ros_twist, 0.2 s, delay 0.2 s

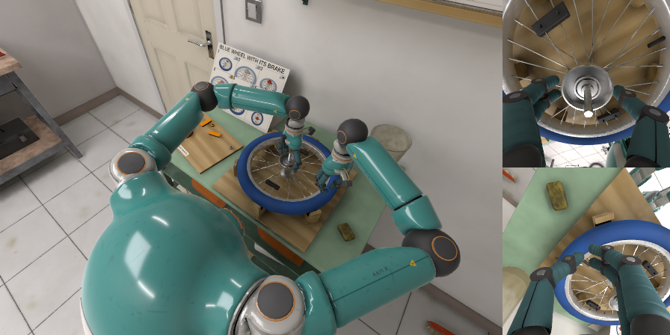R 487 -130 163, -1 0 -100, -77 64 1, 6, tips 0 -12 145, 12 11 147, -12 11 147. L 519 50 129, 1 -1 -100, -47 -88 1, 79, tips 0 49 145, 12 -47 147, -12 -47 147. Base. Camera -11 -248 820, 46 42 -78, 68 -74 0

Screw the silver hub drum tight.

right_twist: {linear: {x: 0.000, y: 0.000, z: 0.000}, angular: {x: 0.00, y: 0.00, z: 0.00}}
right_gripper: {position: 0.006}
right_thumb: {thumb_x: 0.000, thumb_y: 0.000, thumb_z: 0.000}
right_index: {index_x: 0.000, index_y: 0.000, index_z: 0.000}
right_middle: {middle_x: 0.000, middle_y: 0.000, middle_z: 0.000}
left_twist: {linear: {x: 0.000, y: 0.000, z: 0.000}, angular: {x: 0.03, y: 0.03, z: 2.05}}
left_gripper: {position: 0.079}
left_thumb: {thumb_x: 0.000, thumb_y: 0.000, thumb_z: 0.000}
left_index: {index_x: 0.000, index_y: 0.000, index_z: 0.000}
left_middle: {middle_x: 0.000, middle_y: 0.000, middle_z: 0.000}
cmd_vel: {linear: {x: 0.000, y: 0.000}, angular: {z: 0.00}}
